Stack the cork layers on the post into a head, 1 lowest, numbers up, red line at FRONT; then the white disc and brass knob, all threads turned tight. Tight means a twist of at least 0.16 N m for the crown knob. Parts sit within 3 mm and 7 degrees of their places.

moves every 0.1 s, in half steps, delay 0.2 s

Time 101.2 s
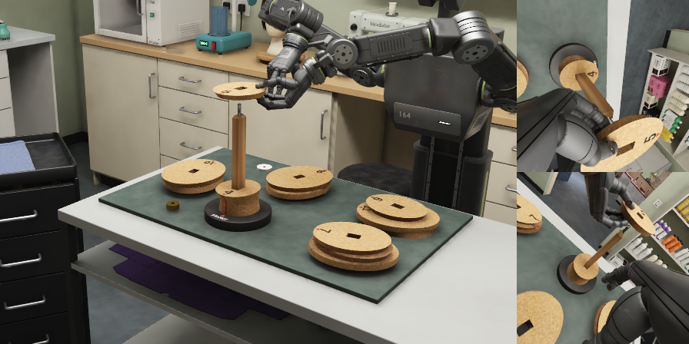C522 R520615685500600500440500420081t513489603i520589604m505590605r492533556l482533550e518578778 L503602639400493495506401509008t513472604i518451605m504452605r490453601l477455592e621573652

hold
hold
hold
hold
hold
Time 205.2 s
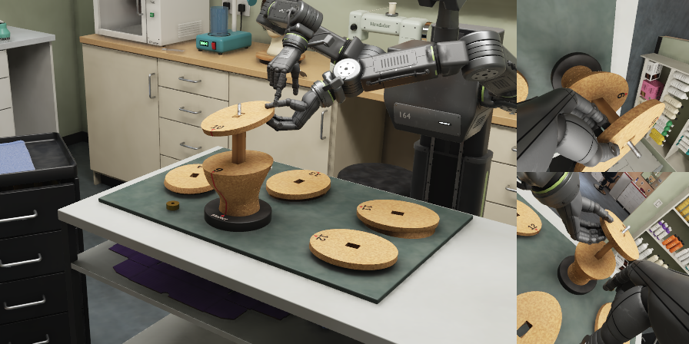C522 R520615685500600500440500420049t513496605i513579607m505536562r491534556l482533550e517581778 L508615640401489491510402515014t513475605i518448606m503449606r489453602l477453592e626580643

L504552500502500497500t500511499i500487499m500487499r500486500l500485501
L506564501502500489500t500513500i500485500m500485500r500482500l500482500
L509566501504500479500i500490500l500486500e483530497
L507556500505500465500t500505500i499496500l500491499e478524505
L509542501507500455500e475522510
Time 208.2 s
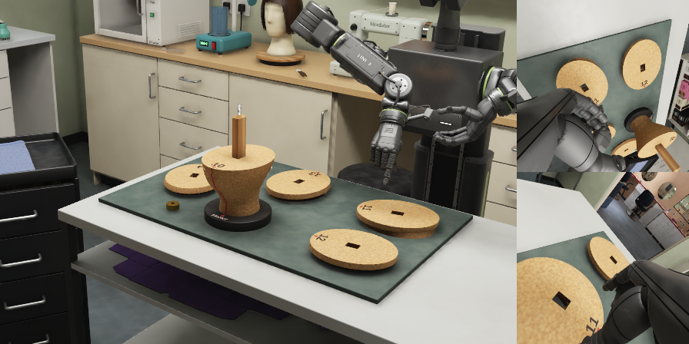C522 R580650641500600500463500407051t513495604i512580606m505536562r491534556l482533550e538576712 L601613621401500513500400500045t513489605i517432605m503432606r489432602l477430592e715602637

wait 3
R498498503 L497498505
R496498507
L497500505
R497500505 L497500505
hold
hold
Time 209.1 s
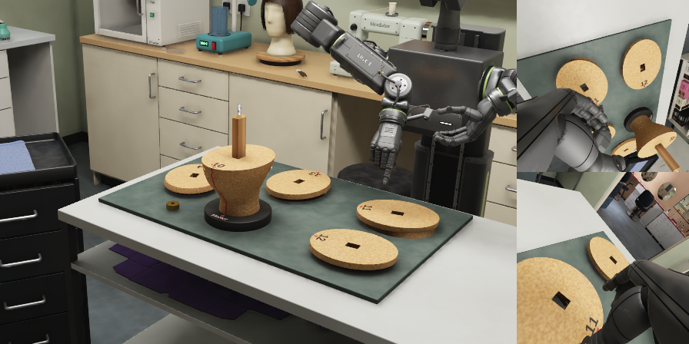C522 R580650642500600499463499407051t513495604i512580606m505536562r491534556l482533550e538576713 L601614622401500513500400500045t513489605i517432605m503432606r489432602l477430592e715602637

hold
R505508503
R513518506
R527540510
R539558513
R546574513
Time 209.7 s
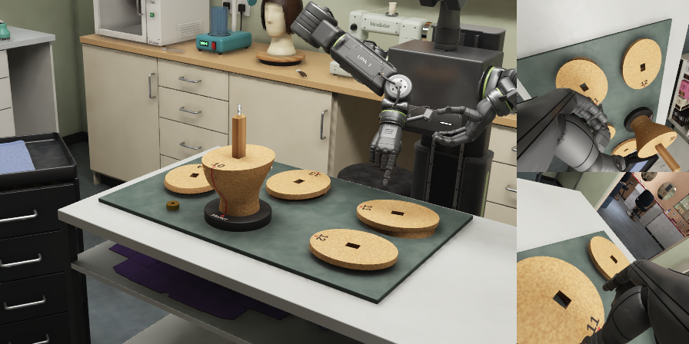C522 R581653642500600499463499407051t513495604i512580606m505536562r491534556l482533550e539577711 L601614622401500513500400500045t513489605i517432605m503432606r489432602l477430592e715602637

R546578513e514566452
R536572511e509566459
R522562509e505558470
R512546507
R506532506
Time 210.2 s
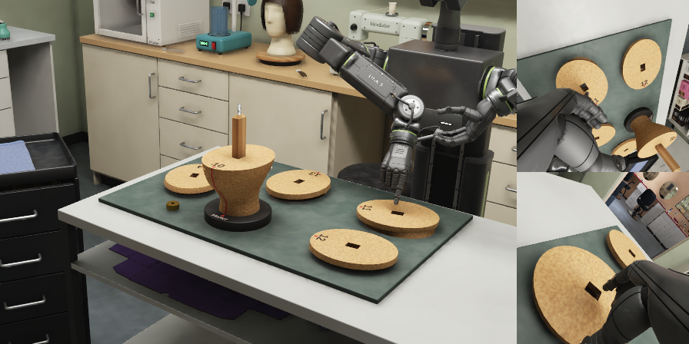C522 R589666644500600500463500407051t513495604i512580606m505536562r491534556l482533550e541588703 L601614621401500513500400500045t513489605i517432605m503432606r489432602l477430592e715602637

R502518504i500504499
R501510503i500505498
Ri500504499
hold
Ri500502499
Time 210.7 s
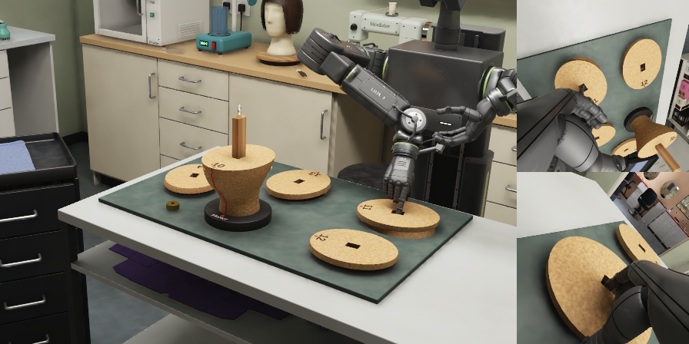C522 R590672644500600499463499407052t513494604i512582606m505536562r491534556l482533550e542591701 L601614622401500513500400500045t513489605i517432605m503432606r489432602l477430592e715602637

hold
hold
Rt500506500i500498499 L501496503
Ri500499499
Ri500500499
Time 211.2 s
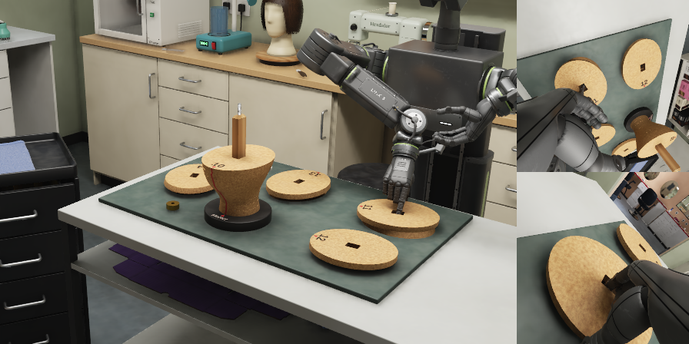C522 R590672644500600499463499407052t513495604i512581606m505536562r491534556l482533550e542591701 L601614622401500513500400500045t513489605i517432605m503432606r489432602l477430592e715602637

Rt500501500i500504499
Rt500507501i500499500m500500499r500500499
Rt500512501i500493501m500500497r500500497l500500498
Rt500515501i500489501 L498498503
Rm500500497
Rt501515501m500500497r500500498l501500498
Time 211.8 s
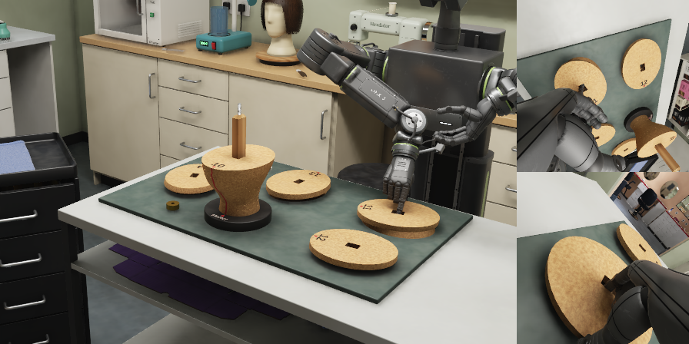C522 R590672644500600499463499407044t512500605i512577607m505536559r491534553l482533548e542591701 L601613622401500513500400500045t513489605i517432605m503432606r489432602l477430592e715602637

Rr500500498
Rm500500497r500500498l501501498
R499496502
R496484502500498500500t501516500m500500498r500500498l500500498
R492470502500496500500m500500498r500500498l500500498
R474450500500486500500 L497502501500502500500
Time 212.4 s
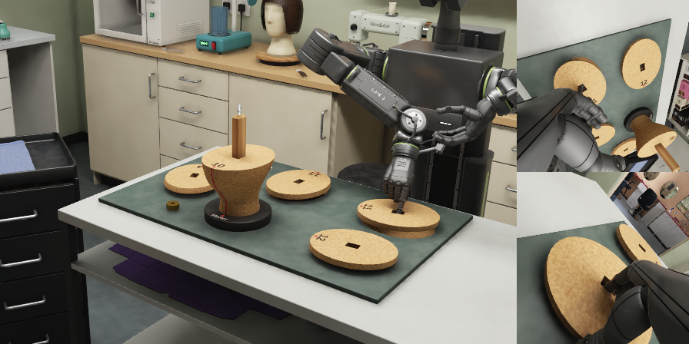C522 R590671644500600499463499407044t513500605i512577607m505536555r492534551l483534545e542591701 L601613621401500513500400500045t513489605i517432605m503432606r489432602l477430592e715602637

R453430499500474500500m500501498r500501498l500501498 L492506497500504500500
R423412494500458500500e438450584 L479520485499514502500
R398402493500446500500t500511500i501494500e430450605 L460536470496526502500
R380396491500436500500t500507499i501497498r500501499 L434558459494540506500
R374396490498432499500t499497500i500491499m500499510r500499507l500498507 L414574453493550507500
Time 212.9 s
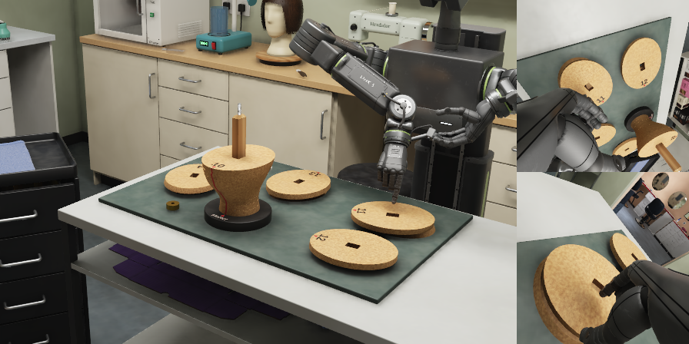C522 R582660643500600500478500402025t514514605i513566608m505537553r492535548l482535543e532583713 L599615620401499517501400500045t513489605i517432605m503432606r489432602l477430592e712602635

R407422491497448498500t500501500i501478497 L430560465496542507500
R447452495t499503500i500484498r500499507 L457536482
R481478500497486501500t500505500i501486498
Rt500505499i501493498 L499502502
Rt500505500
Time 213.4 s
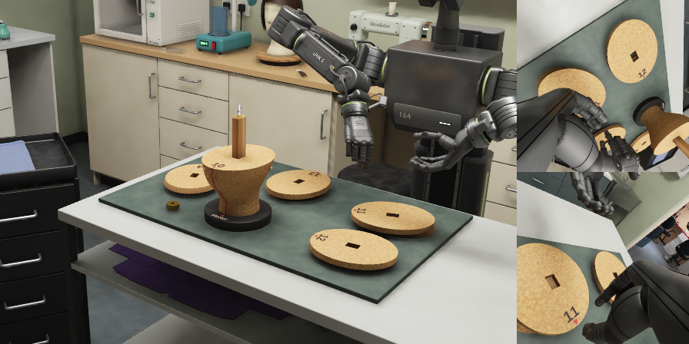C522 R562644641501600499513499401009t513519605i514544606m505536562r492534555l482533550e523581728 L587626613409497542505400502045t513489605i517432605m503432606r489432602l477430592e697603627

Rt500505500
Rt500505500
Rt500506500
Rt500506500
Rt500504500i500502501
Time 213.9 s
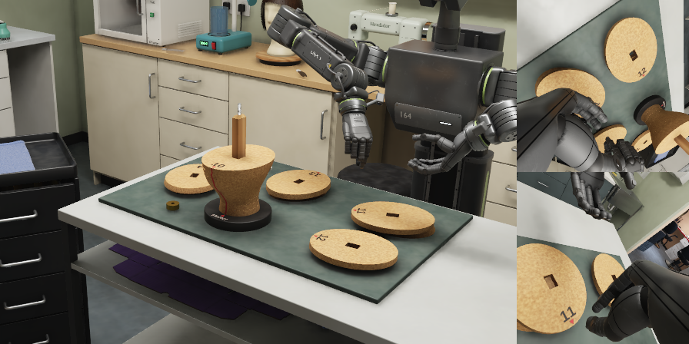C522 R563644641500600499514499401001t513526604i514542605m505536563r492534556l482533550e523581728 L587626613409497542505400503045t513489605i517432605m503432606r489432602l477430592e697603627

Rt500496500i498513501
R502502504t500489500i498518500
R505506503t500484500i499522500
R510512504t500482500i499521500
R514516504t500481500i500520500
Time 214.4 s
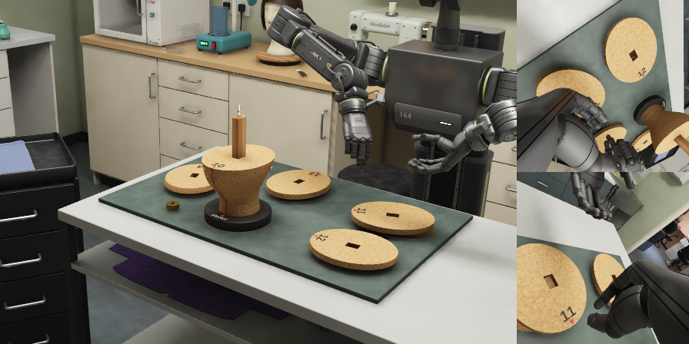C522 R563644641500600499514499401014t513520605i513558606m505536563r492534556l482533550e523581728 L587626613409497542505400503045t513489605i517432605m503432606r489432602l477430592e697603627

R518518504t500481500i500518500
R520520503t500484499i500514499
R520522503
R518524504i500503499
R518524504t500499500
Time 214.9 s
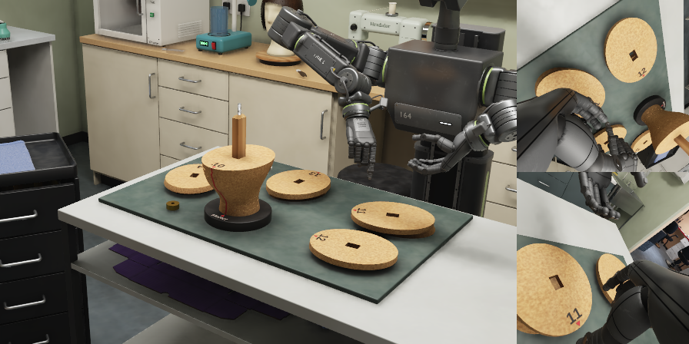C522 R566648641500600499514499401051t513496605i513583606m505536563r492534556l482533550e524582726 L587626613409497542505400503045t513489605i517432605m503432606r489432602l477430592e697603627

R518524504
R520522503
R520522503
R521522504
R520524506e508506484
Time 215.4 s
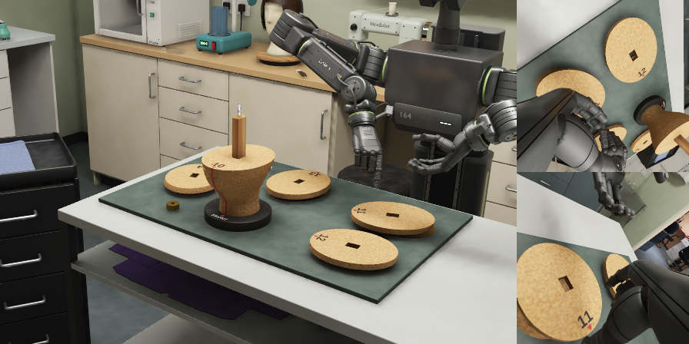C522 R570653641500600499514499401054t513494604i513585605m505536563r492534556l482533550e525583723 L587626613409497542505400503045t513489605i517432605m503432606r489432602l477430592e697603627

R520524506
R518522504
R520522503
R520522503
R518524504
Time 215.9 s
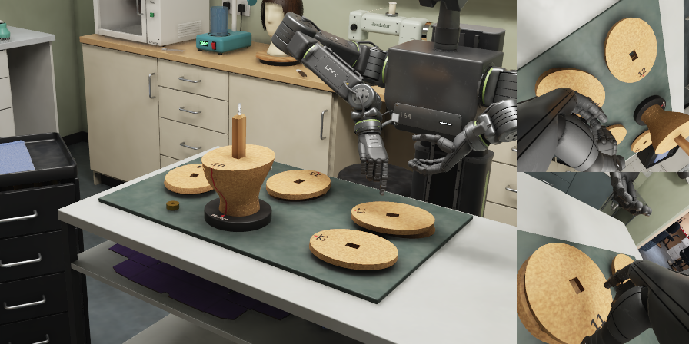C522 R574657642500600499514499401054t513494604i513585605m505536563r492534556l482533550e526585719 L587626613409497542505400503045t513489605i517432605m503432606r489432602l477430592e697603627

R518522504
R518522504
R518524504
R518526504
R515528502
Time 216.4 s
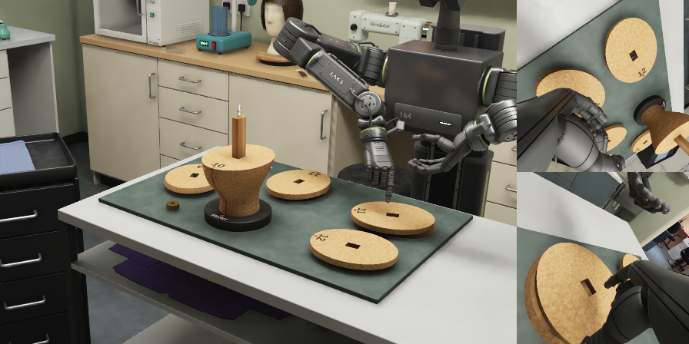C522 R577662642500600499514499401054t513494604i513585605m505536563r492534556l482533550e527588716 L587626613409497542505400503045t513489605i517432605m503432606r489432602l477430592e697603627

R512532503
R508534503
R504534505e504522486
R502528504
R501520503
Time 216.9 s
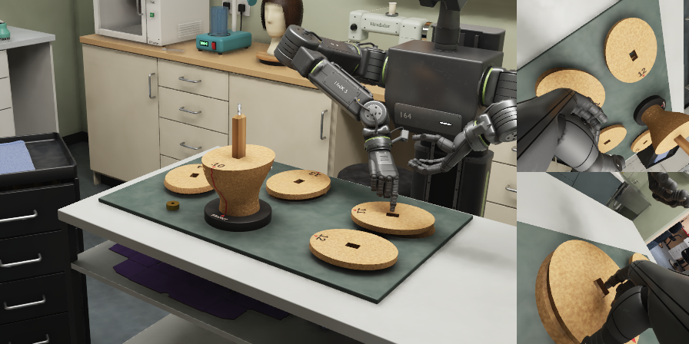C522 R580669642500600499514499401054t513494604i513585605m505536563r492534556l482533550e528593713 L587626613409497542505400503045t513489605i517432605m503432606r489432602l477430592e697603627

hold
hold
hold
hold
Rt500505500i500494500 L501496503
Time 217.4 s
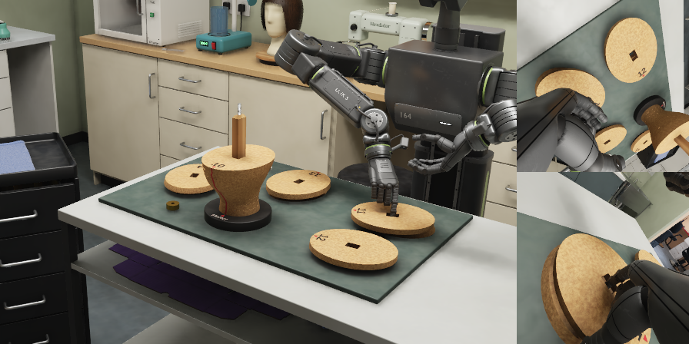C522 R580672642500600499514499401054t513494604i513584605m505536563r492534556l482533550e528594713 L587626613409497542505400503045t513489605i517432605m503432606r489432602l477430592e697603627

Rt500506500i500493500
Ri500494500
Rt500505500i500494500
Rt500502500i500497500
Rt500507501i500492501m500500499r500500499
Rt500513501i501487501m500500497r500500497l501500498 L500498504
Rt500517501i501484501
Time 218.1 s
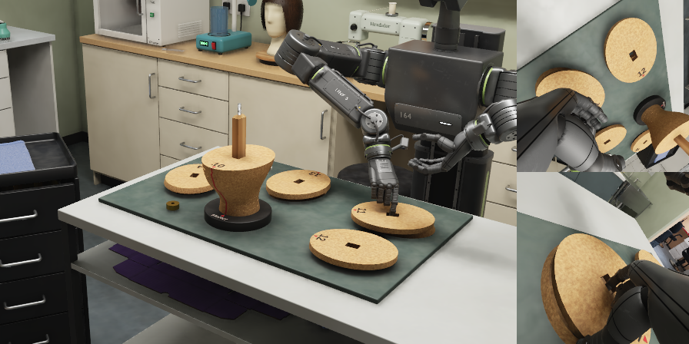C522 R580672642500600499514499401045t513499604i513577605m505536563r492534556l482533550e528594713 L587626613409497542505400503045t513489605i517432605m503432606r489432602l477430592e697603627

Ri501485500m500500497
Rm500500497r500500498l501500498
Rr500500498
Rm500500497r500500498l500500498
hold
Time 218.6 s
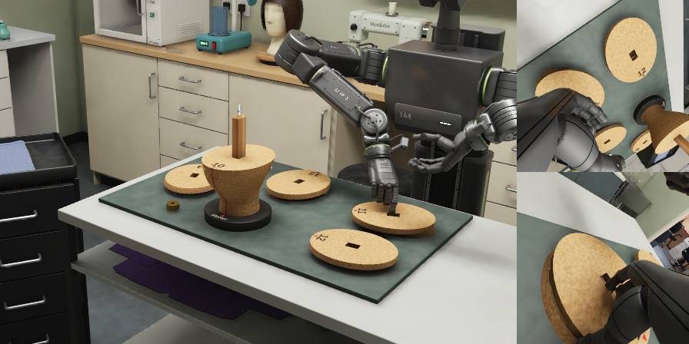C522 R580672642500600499514499401043t512501605i512576606m505537558r492534552l483533547e528594713 L587626613409497542505400503045t513489605i517432605m503432606r489432602l477430592e697603627

Rt501516500m500500497r500500498l500500498
hold
R498494503
R496484502500498500500m500501498r500501498l500501499
R492470502500494500500
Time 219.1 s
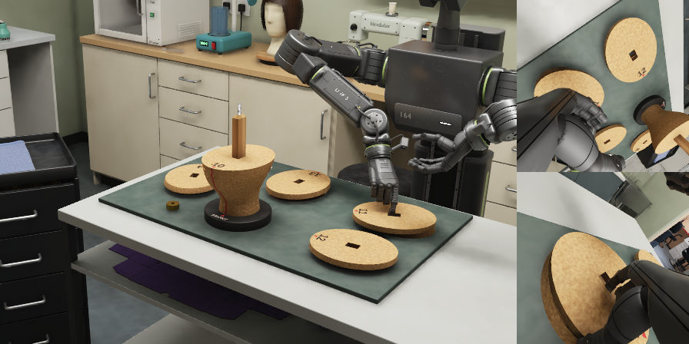C522 R580672642500600499514499401042t512502605i512575605m505537554r492533549l482533545e528594713 L587626613409497542505400503045t513489605i517432605m503432606r489432602l477430592e697603627

R474448500500484500500
R454428497500472500500
R430410491500458500500 L500502504
R410400486498446499500i501485500r499501499l500501499 L498508503
R393392483498436499500 L492522505499502502500
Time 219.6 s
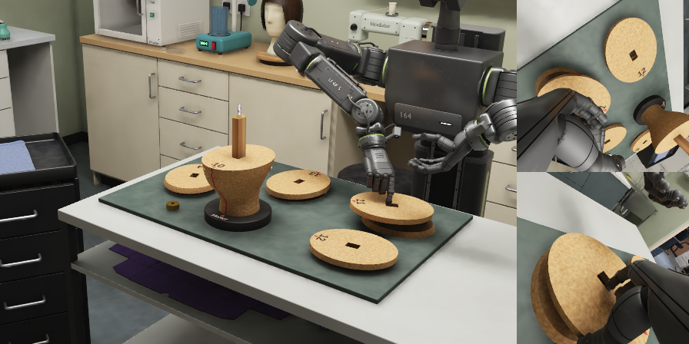C522 R572660641499600501530501405042t512502605i513575606m505538553r492534548l482534544e526587719 L587626613409497542505400503045t513489605i517432605m503432606r489432602l477430592e697603627

R384388482498426499500 L481536507498504503500
R384392486498424496500 L469544511498504503500
R393400490498428496500 L461546513497504505500
R414418494498442496500 L463534514
R438440497499456497500 L465520514498502503500
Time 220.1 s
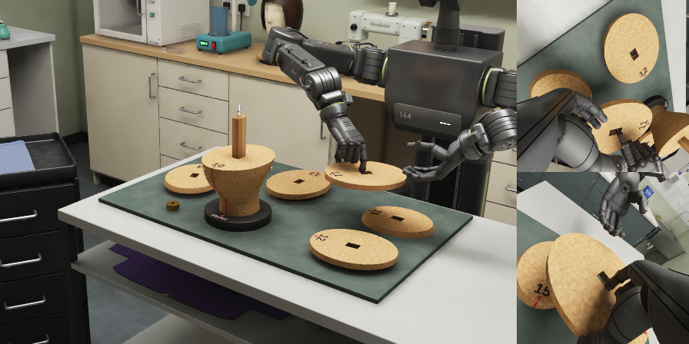C522 R551641637500600500567500425042t512502605i513575606m505538553r491535547l482535543e519595725 L583633614410495544507400503045t513489605i517432605m503432606r489432602l477430592e694606625

R465464499498472499500 L476508511
hold
hold
hold
R501498503
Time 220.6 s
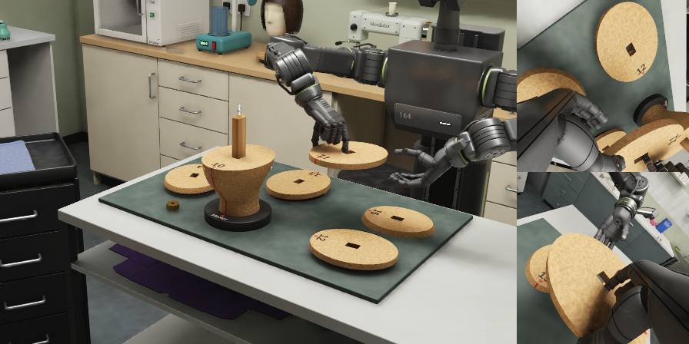C522 R543633636501600499580499440042t512502605i513575606m505538553r491535547l482535543e520597722 L578635616411495545508400504045t513489605i517432605m503432606r489432602l477430592e690607624

hold
R501498503
Rt502514500r500501499
hold
L503498502
R502498501
hold
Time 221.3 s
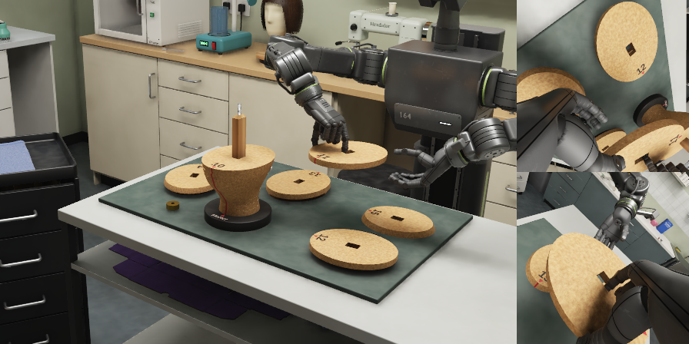C522 R543633636501600499580499440042t513502605i513575606m505538553r491536547l482535543e520597722 L578635616411495545508400504045t513489605i517432605m503432606r489432602l477430592e690607624

hold
hold
L492500509497500501500t500498500i500502500m500503499r500502500l500502500
L485500517496500502500t500494500i500505500m500506499r500505500l500506500
L471500527495500504500
L463500533i500505500m500505500r500505500l500506500
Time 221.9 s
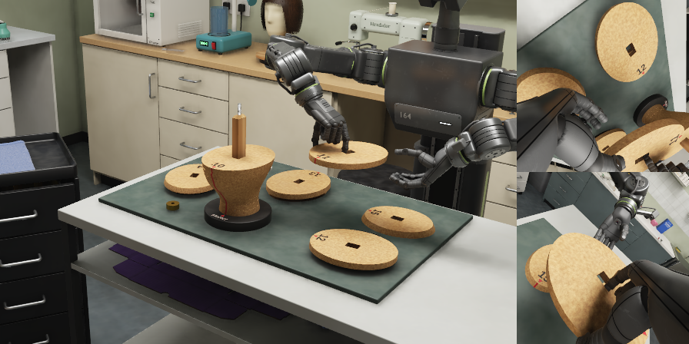C522 R544633636501600499580499440042t514502605i513575606m505538553r491536547l482535543e521597722 L577635617411495545509401505041t513488605i517433605m503434605r489433602l477432592e690607624

L458498533498500503500t500496500i500504500m500504500r500505500l500506500
L460496529t500496500i500504500m500504500r500505500l500506500
L470496521t500496500i500504500m500504500r500505500l500506500
L482496514t499496500i500504500m500504500r500505500l500505500
Lt499496500i500504500m500504500r500505500l500505500
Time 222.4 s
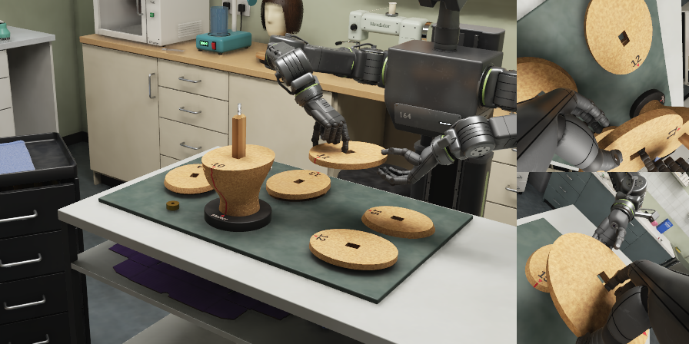C522 R543633636501600499580499440042t514502605i513575606m505538553r491536547l482535543e521597722 L570635622411494545510401507029t513482605i517440605m503441605r489440602l477440592e685606623

R502498504 Lt500495500i500504500m500504500r500505500l500505500
Lt500495500i501504500m500504500r500505500l500505500
Rt500515500 Lt500495500i501504500m500504500r500505500l500505500
Lt500495500i500504500m500504500r500505500l500505500
Lt500495500i500504500m500504500r500505500l500505500
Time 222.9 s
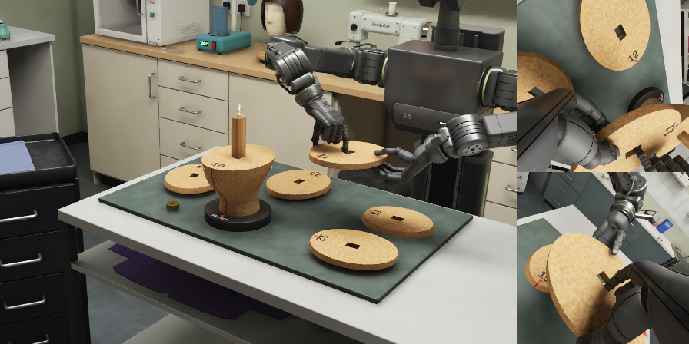C522 R544633636501600499580499440042t514502605i513575606m505538553r491536547l482535543e521597722 L569635623411493545511401506016t513475605i518446605m503447605r489448602l476448592e684606623

Lt500495500i500504500m500505500r500505500l500505500
Lt500500499i500505500m500505500r500506500l501504500
Lt500495499i500501500m500500499r500501499l501500500
Lt501488496i500503498m500500499r500501499
Lt501482494i499505498m500500499r500499500l500498500
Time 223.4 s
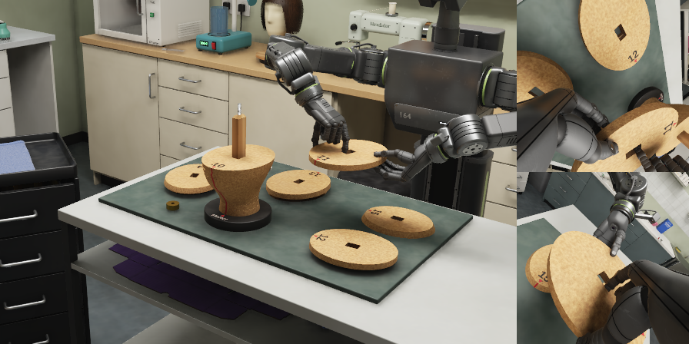C522 R544633636501600499580499440042t513502605i513575606m505538553r491536547l482535543e521597722 L569635623411493545511401507010t513474605i518450606m503452606r489454603l477455592e684606623

Lt501483494i499506497m500503499r501502499
R501498503500500500500t500511500i501489500 Li499507498r501503499
Rt500504500i500496500 Lt501486495i500508497m500504498r501504498
R501496503t500499500i500501500 Lr500503499
Rt500499500i500501500
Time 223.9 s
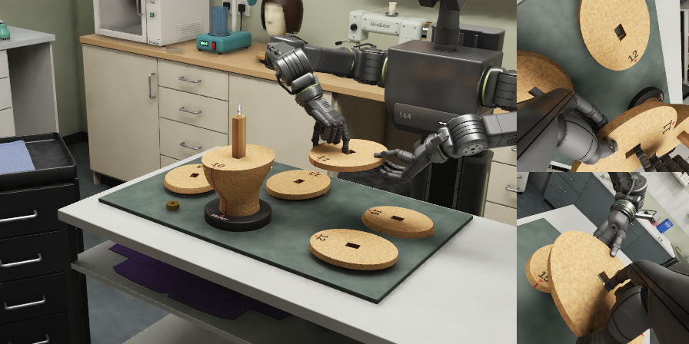C522 R544633636501600499580499440042t513502605i513575606m505538553r491536547l482535543e521597722 L569635623411493545511401507008t513471604i517449605m503450605r490453603l477453592e684606623

R501496506t500498500i500502500
R502498508t500498500i500502500
R505500510t500494500i500507500m500500501r500499501l500500501
R505494510t500495500m500499505l501498502e500492504
R505484510m500500505r500500504l500499504 Lt499485495
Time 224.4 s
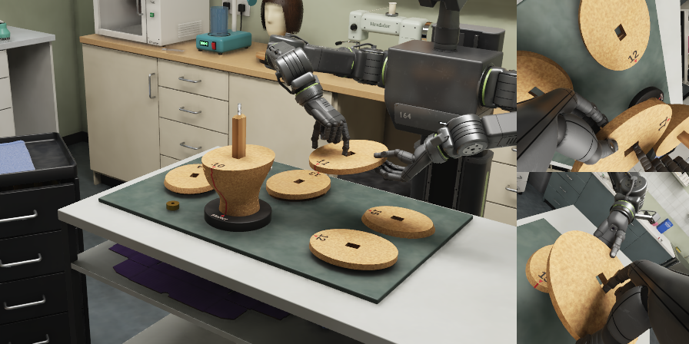C522 R544633636501600499580499440047t513499605i513579605m505538553r491536547l482535543e520597722 L569635623411494545511401507008t514471604i518449605m503451605r489454602l477453592e684606623

R503470511500502500500i500501500m500500505r500499504l500499503
R500458514500506500500m500500505r500499506
R492446524500516500500l500500501
R483440539500530500500t499499500r500500504l500500501 L499498502
R473436558500548500500m500500501r500500502e479454579 L495492504
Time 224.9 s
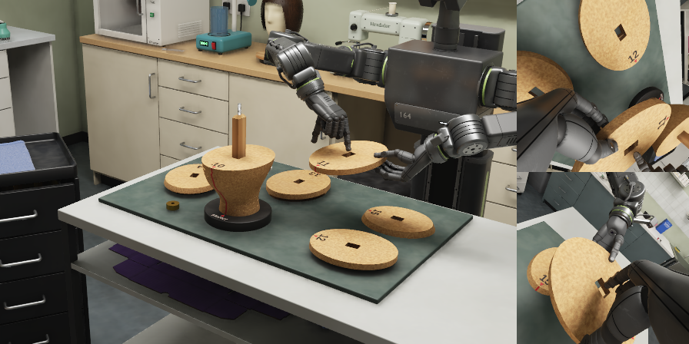C522 R544628638501600499579499439054t513494605i513585605m505537560r492534553l482533547e520593725 L569635622411494545510401507008t513471605i518449605m503451604r489454602l477453592e684606623

R462434575500564500500m500500501l500500501 L486484508499498502500e482486498
R455434590500574500500l501500501 L466464512499496502500
R454434596501580498500l501500501 L446444515501492503500
R452434600501584498500l500500501 L421420521501488503500
R452436600501586498500l500500501 L401402526501484503500
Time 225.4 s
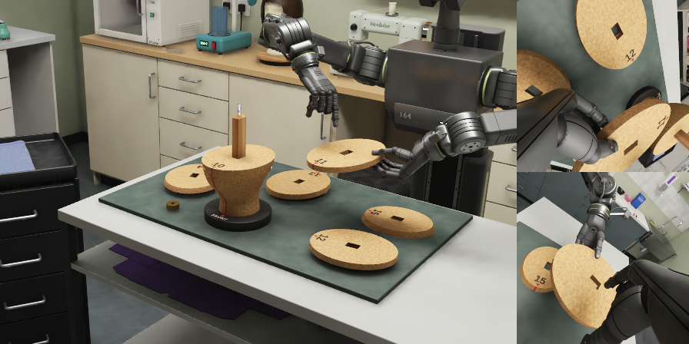C522 R537616650500600499551500414055t512493604i513585605m505537562r492534555l482533548e515584745 L566632623411493544511401507008t513471605i518449605m503451604r489454602l477453592e680602622

R453446598501586498500l500500501e511466606 L389388530500482504500
R454460596500586500500 L384382531501480506500
R457488591500586500500 L381378532501480506500t498485495
R459516585502586501500l500500501 L378382532500480507500
R462542575503580499500 L376400533500480507500e381430558
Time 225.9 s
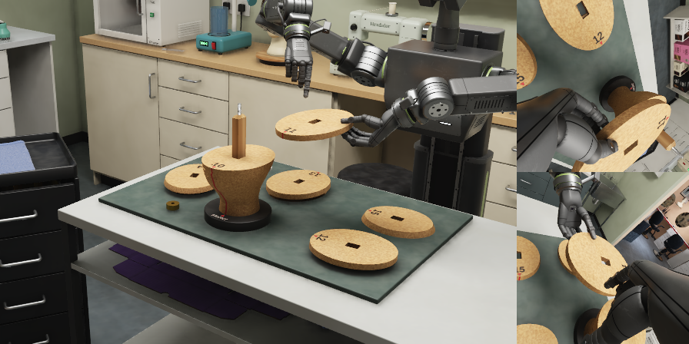C522 R526605671500600499488499401055t512493604i513585605m505537562r492534555l482533549e517578767 L542610628406491533512401508008t513471605i518449605m503451604r489454602l477453592e661588626

R469556565502572501500 L376426533500480507500
R478552550500558500500 L379462531500482504500
R485542535500542500500 L390492528500484504500
R492524521e501502510 L412514523500486504500
R499512509502512501500 L436522516
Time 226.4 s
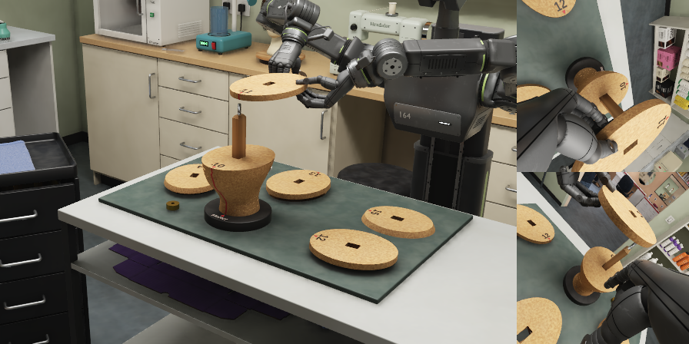C522 R520614684500600499444500417055t512493604i513585605m505537562r492534555l482533550e517581777 L517597634403488522514401510008t513471605i518449605m503451604r489454602l477453592e638578637

L464518508501492503500
hold
hold
Lm501502500
hold
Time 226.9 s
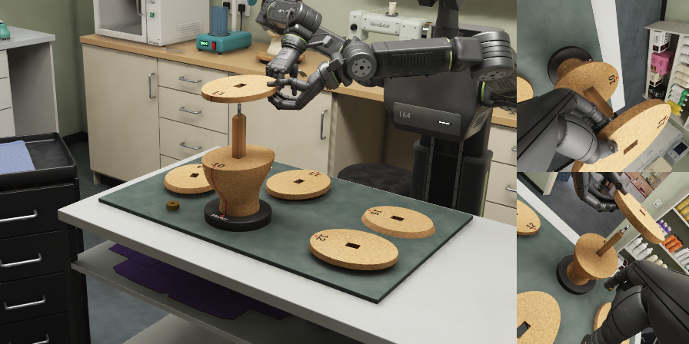C522 R519616685500600500440500420055t512493604i513585605m505537562r492534555l482533550e517581778 L509600635402487517515402510008t513471605i518449605m503451604r489454602l477453592e629579641

hold
hold
hold
R506498499 L507498500
hold
hold
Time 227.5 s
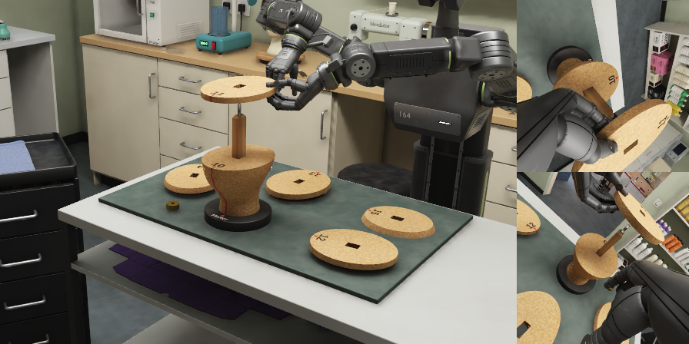C522 R519616685500600500440500420055t512493604i513585605m505537562r492534555l482533550e517581778 L508600635402487516515402510008t513471605i518449605m504450605r489453602l477453592e629579641

hold
L504498500
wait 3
Le497524489
Le497536482
Le498546477
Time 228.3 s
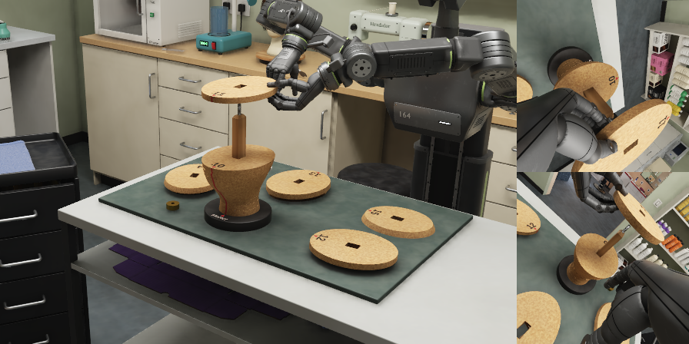C522 R519616685500600500440500420055t512493604i513585605m505537562r492534555l482533550e517581778 L509600635402487517515402510008t513471605i518449605m504450605r489453602l477453592e630580641

Le498544480
hold
hold
Li500507498m500504498r501503499
hold
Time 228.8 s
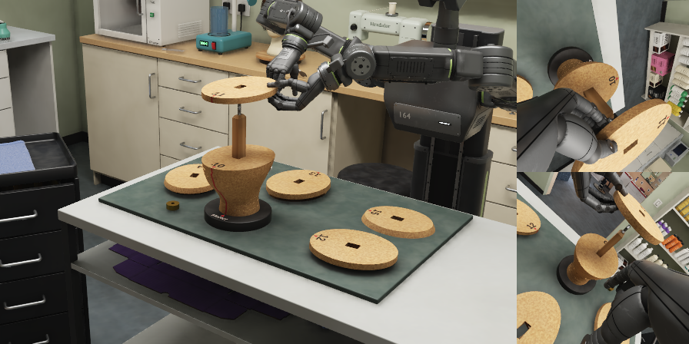C522 R519616685500600500440500420055t512493604i513585605m505537562r492534555l482533550e517581778 L509600635402487516515402510008t513471605i518449605m504450605r489453602l477453592e630586637

hold
L504504500
L503510502499502502500
L502522501
L502532501498502503500
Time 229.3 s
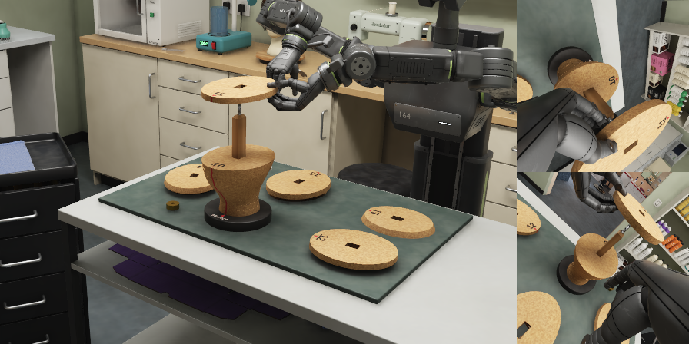C522 R519616685500600500440500420055t512493604i513585605m505537562r492534555l482533550e517581778 L509601635402486517515402510008t513471605i518449605m504451605r490453602l477453592e630587637

L502544501
L504552500498500503500
L504550500498500503500
L503544502
L503532499
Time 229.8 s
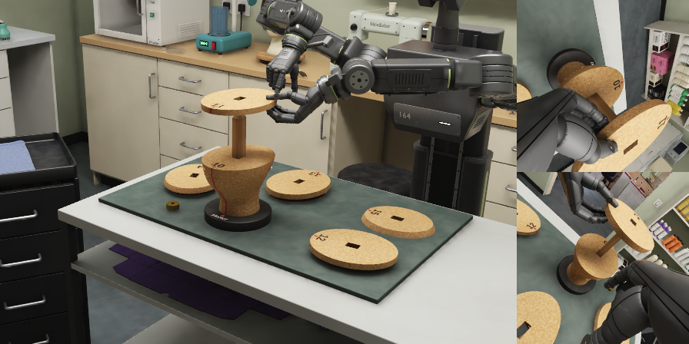C522 R519616685500600500440500420055t512493604i513585605m505537562r492534555l482533550e517581778 L509610635403485518517402512008t513471605i518449605m504451605r490453602l477453592e630590636

L503520502499500502500
L503510502
hold
L504500500
hold
